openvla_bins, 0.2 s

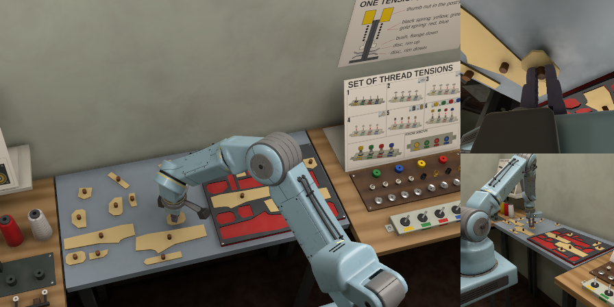R -157 181 1518, -5 62 78, 22 -76 61, 10. Base. Camera 1343, 5 -63 -78

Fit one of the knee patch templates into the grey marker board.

144 121 121 128 128 128 1 128 128 128
